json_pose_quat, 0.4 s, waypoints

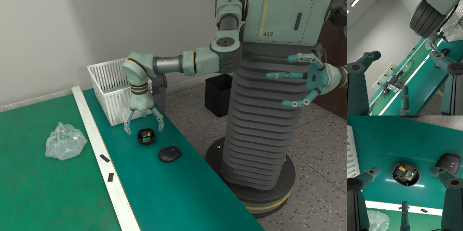R 478 -440 71, 0 0 -100, 91 42 0, 115, tips 0 -65 147, 57 33 147, -57 33 147. L 470 -6 310, 40 -92 5, -87 -39 -29, 116, tips 0 66 147, 57 -33 147, -57 -33 147. Camera 1107 -109 625, -76 -26 -59, -30 95 -3
{"right": {"position": [0.478, -0.440, 0.071], "rotation": [0.001, -0.540, -0.841, 0.001], "gripper": 0.115, "thumb": [0.000, -0.065, 0.147], "index": [0.057, 0.033, 0.147], "middle": [-0.057, 0.033, 0.147]}, "left": {"position": [0.470, -0.006, 0.310], "rotation": [0.302, 0.515, -0.460, 0.658], "gripper": 0.116, "thumb": [0.000, 0.066, 0.147], "index": [0.057, -0.033, 0.147], "middle": [-0.057, -0.033, 0.147]}}

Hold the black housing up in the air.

{"right": {"position": [0.478, -0.440, 0.035], "rotation": [-0.002, -0.537, -0.843, 0.001], "gripper": 0.101, "thumb": [0.000, -0.060, 0.147], "index": [0.050, 0.028, 0.147], "middle": [-0.050, 0.028, 0.147]}}
